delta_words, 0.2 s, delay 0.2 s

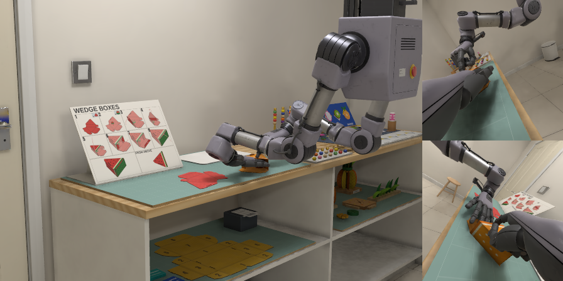R 233 454 2232, -27 95 -14, -85 -30 -44, 0, tips 33 78 94, 26 109 121, 5 40 64, -11 37 59, -27 36 54. L 163 515 2093, 33 94 13, -60 31 -74, 29, tips 56 -104 74, 30 -143 97, 5 -152 103, -20 -145 98, -44 -122 85. Base. Camera 1297, 0 17 99, 100 0 0

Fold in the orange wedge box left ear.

R right 4 down 9 tipaway 1 tipright 2t500500501i499485504m500500500r500500500l500500500 L left 2 down 2 near 9 tipaway 1 ccw 1 tipleft 1 open 1t500500500i499500501m500498498r500500500l500499499 B500500500
